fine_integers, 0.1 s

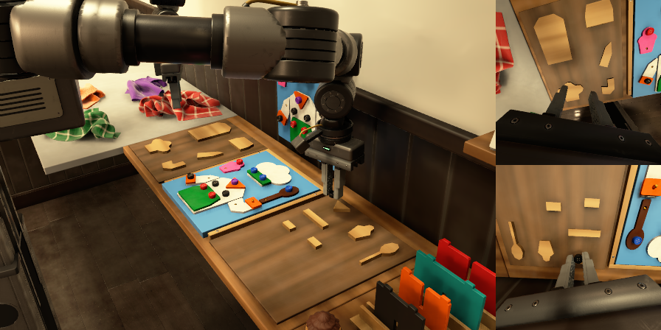R 577 -217 74, 0 -1 -100, -43 90 -1, 16. L 365 262 149, 0 0 -100, -28 -96 0, 41. Base. Camera 153 -964 607, 27 83 -48, 94 -34 -6
57716,-21668,7410,6866,-30647,107,1565,36454,26194,14895,-31070,4487,43,4058,0,0,0

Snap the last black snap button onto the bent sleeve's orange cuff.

52920,-18072,7293,6924,-30570,19,0,36500,26251,14863,-31070,4486,40,4058,-10,0,-1
